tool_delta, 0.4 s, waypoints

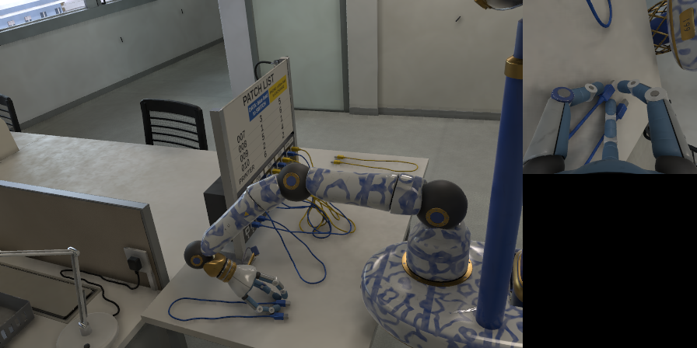R -63 918 987, 78 62 -10, 19 -38 -91, 25, tips 0 -19 146, 19 11 147, -17 12 146. Base. Camera 938, -6 47 88, 99 12 0

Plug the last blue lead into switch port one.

R497498502500500500475t500521491i472484483m526483484 B500500500
